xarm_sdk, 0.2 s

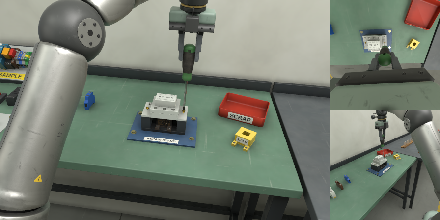R 576 -237 241, 1 0 -100, 5 -100 0, 31. Camera -161 -262 535, 84 9 -54, 14 -99 4
arm.set_servo_cartesian([576.4, -236.6, 241.3, -179.9, -0.3, 3.1])
arm.set_gripper_position(239)

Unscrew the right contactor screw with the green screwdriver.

arm.set_servo_cartesian([578.0, -236.3, 238.3, -180.1, -0.1, 31.5])
arm.set_gripper_position(171)
